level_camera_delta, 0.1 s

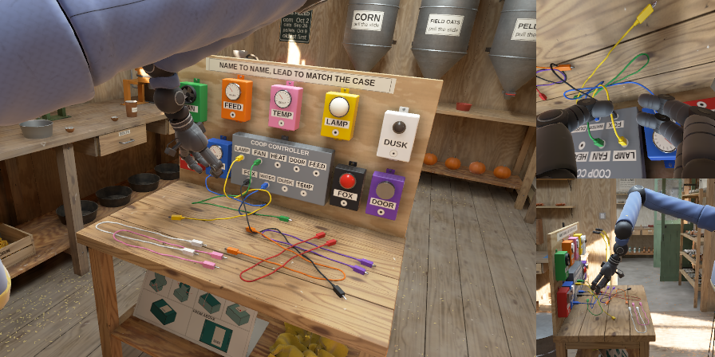R -151 396 1020, 34 87 36, -71 -1 70, 35, tips 0 -30 159, 15 27 160, -15 28 160. Base. Camera 542, 3 37 93, 100 -8 0

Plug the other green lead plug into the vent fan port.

R481543487507519490501t500500500i500500500m500501500 B500500500
